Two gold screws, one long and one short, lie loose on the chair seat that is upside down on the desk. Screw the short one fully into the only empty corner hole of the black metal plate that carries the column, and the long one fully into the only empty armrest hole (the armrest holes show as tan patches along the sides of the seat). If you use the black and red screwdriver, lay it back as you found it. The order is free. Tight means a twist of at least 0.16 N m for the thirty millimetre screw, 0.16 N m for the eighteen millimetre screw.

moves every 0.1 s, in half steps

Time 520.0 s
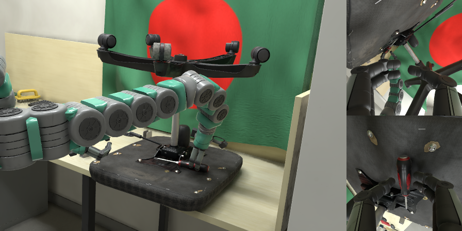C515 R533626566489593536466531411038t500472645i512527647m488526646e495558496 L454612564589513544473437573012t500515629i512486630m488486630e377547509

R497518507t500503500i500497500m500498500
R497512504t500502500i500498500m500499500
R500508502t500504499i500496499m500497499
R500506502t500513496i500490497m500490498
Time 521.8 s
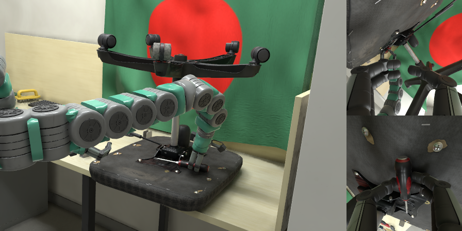C515 R532629567489592536466531411026t500479644i512521646m488521645e495560497 L454612564589513544473437573012t500515629i512486630m488486630e377547509

hold
Re489482512
R500492498 L500500500
R501478496
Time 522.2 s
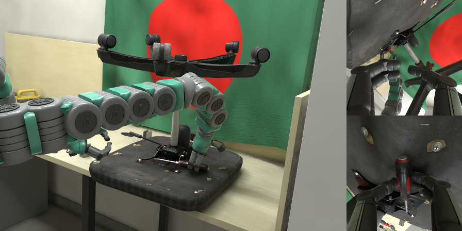C515 R532629566489593536466531411025t500479644i512522646m488521645e494556499 L454612563589513544473437573012t500515629i512486630m488486630e378547509

R503460493502500498500
R502446488504498499500
R502450488511494498500 L500500500
R503472494523492496500
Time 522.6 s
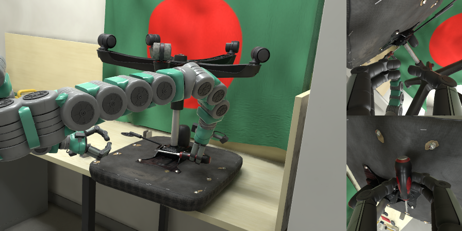C515 R533619565489590541469536412025t500479644i512522646m488521645e493548496 L454612564589513544473437573012t500515629i512486630m488486630e377547509

R501488496528494493500
R498490491528500491500
R492490488525504488500
R489490482521512488500
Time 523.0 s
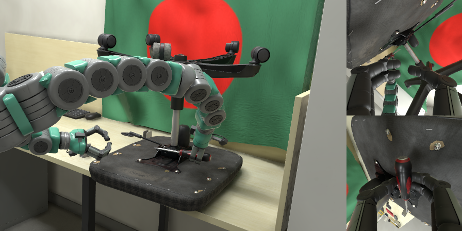C515 R532618564494582556472553420025t500479644i512522646m488521646e490538488 L454612564589513544473437573012t500515629i512486630m488486630e378547509

R482490478517518487500
R477494471512522488500
R470492468507528487500
R464494467503530486500
